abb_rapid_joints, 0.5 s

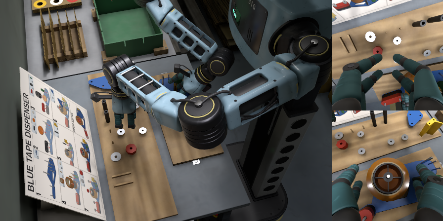R joints 81 -1 -126 122 -136 100 65, 301 -38 97, 58 -21 -79, -34 -94 0, 108, tips 19 -62 132, 19 62 132, -19 61 132, -19 -61 132. L joints 83 20 -101 86 -96 76 -37, 473 39 131, 0 0 -100, -26 -97 0, 19, tips 19 17 131, 19 -18 131, -19 -18 131, -19 17 131. Torso joints 831. Base. Camera 525 728 1063, -15 -59 -79, -97 26 -1
T_ROB_R: MoveAbsJ [80.6,-0.8,-126.4,122.5,-136.5,100.4,64.6], vmax, fine, tool0;
T_ROB_R: g_MoveTo 108.0;
T_ROB_R: Set_thumb [18.5,-62.1,131.7];
T_ROB_R: Set_index [18.6,62.0,131.5];
T_ROB_R: Set_middle [-18.6,61.3,131.7];
T_ROB_R: Set_ring [-18.6,-61.3,131.5];
T_ROB_L: MoveAbsJ [82.6,19.5,-101.2,86.2,-96.3,75.8,-36.8], vmax, fine, tool0;
T_ROB_L: g_MoveTo 18.9;
T_ROB_L: Set_thumb [18.6,17.5,131.1];
T_ROB_L: Set_index [18.6,-17.6,131.0];
T_ROB_L: Set_middle [-18.6,-17.7,130.8];
T_ROB_L: Set_ring [-18.6,17.3,131.3];
Set_torso [830.6];
Set_base [0.0,0.0,0.0];

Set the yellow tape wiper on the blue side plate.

T_ROB_R: MoveAbsJ [82.2,0.4,-125.0,124.6,-135.2,100.8,63.7], vmax, fine, tool0;
T_ROB_R: g_MoveTo 86.4;
T_ROB_R: Set_thumb [18.5,-50.7,131.1];
T_ROB_R: Set_index [18.6,51.5,131.4];
T_ROB_R: Set_middle [-18.6,51.4,131.2];
T_ROB_R: Set_ring [-18.6,-51.6,131.3];
T_ROB_L: g_MoveTo 18.8;
T_ROB_L: Set_thumb [18.5,17.4,131.2];
T_ROB_L: Set_index [18.6,-17.5,131.0];
T_ROB_L: Set_middle [-18.6,-17.8,130.8];
T_ROB_L: Set_ring [-18.6,17.6,131.4];
Set_base [-0.2,0.1,0.0];
